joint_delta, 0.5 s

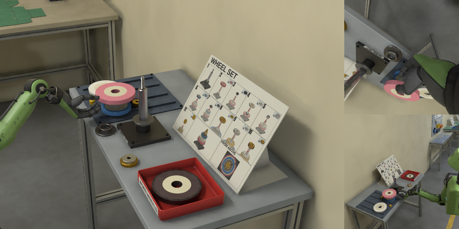R joints 4 21 120 -71 -151, 559 -323 81, 95 -32 5, 7 3 -100, 26, tips 15 26 125, 21 67 126, 4 68 125, -13 68 121. Torso joints 628. Base. Camera -304 -1609 930, 60 62 -50, 73 -69 2

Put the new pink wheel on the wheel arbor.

R562488412528480501t500500500i500500500m500500500r500500500 B500500500
